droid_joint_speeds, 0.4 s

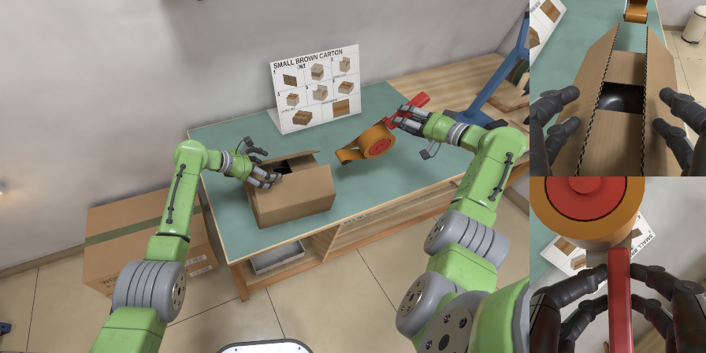R joints 43 33 32 34 96 -91 -95, 705 -463 1007, 82 48 -31, -17 72 67, 15, tips 19 -14 146, 18 17 146, -18 17 145, -18 -14 145. L joints -7 -3 65 35 75 -86 48, 618 -51 904, 29 -77 -58, -93 -36 0, 81, tips 19 50 147, 18 -47 147, -18 -49 147, -18 47 147. Torso joints 676. Base. Head -4 52. Camera 111 -9 1516, 61 -4 -79, -7 -100 0

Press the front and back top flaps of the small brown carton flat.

[-0.01, 0.13, -0.39, -0.18, 0.07, 0.17, -0.39, 1.00, 0.000, 0.000, 0.000, 0.000, 0.000, 0.000, 0.000, 0.000, 0.000, 0.000, 0.000, 0.000, -0.03, 0.10, -0.24, -0.07, -0.03, 0.20, -0.23, 0.39, 0.000, 0.027, -0.002, 0.000, -0.046, 0.001, 0.000, -0.045, 0.001, 0.000, 0.047, 0.001, 0.000, 0.000, 0.000, 0.000, 0.00, 0.00]
